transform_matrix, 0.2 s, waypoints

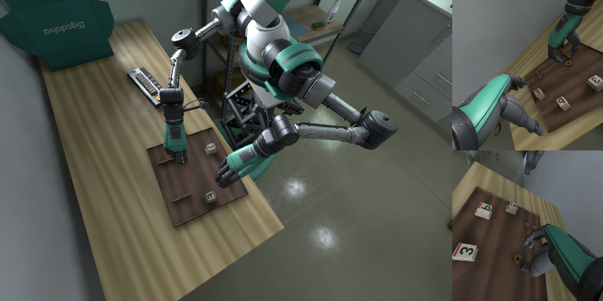R 506 249 80, -1 0 -100, 30 95 0, 34, tips 15 23 124, 23 71 125, 7 71 125, -10 40 66, -22 39 59. L 383 416 175, 0 -1 -100, -100 1 0, 96, tips 15 12 123, 21 -106 124, 4 -106 125, -13 -107 122, -28 -104 102. Base. Camera 573 638 786, -27 -42 -86, -91 40 9
right matrix: -0.953 0.303 -0.013 0.506 0.303 0.953 0.004 0.249 0.014 -0.001 -1.000 0.080; gripper: 0.034; thumb: 0.015 0.023 0.124; index: 0.023 0.071 0.125; middle: 0.007 0.071 0.125; ring: -0.010 0.040 0.066; little: -0.022 0.039 0.059
left matrix: -0.009 -1.000 0.000 0.383 -1.000 0.009 -0.006 0.416 0.006 0.000 -1.000 0.175; gripper: 0.096; thumb: 0.015 0.012 0.123; index: 0.021 -0.106 0.124; middle: 0.004 -0.106 0.125; ring: -0.013 -0.107 0.122; little: -0.028 -0.104 0.102
base: 0.000 0.000 0.000

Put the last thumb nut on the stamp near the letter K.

right matrix: -0.952 0.306 -0.009 0.508 0.306 0.952 0.011 0.249 0.012 0.007 -1.000 0.072; gripper: 0.033; thumb: 0.014 0.023 0.124; little: -0.021 0.039 0.058
left matrix: 0.002 -1.000 0.000 0.383 -1.000 -0.002 -0.001 0.416 0.001 0.000 -1.000 0.175
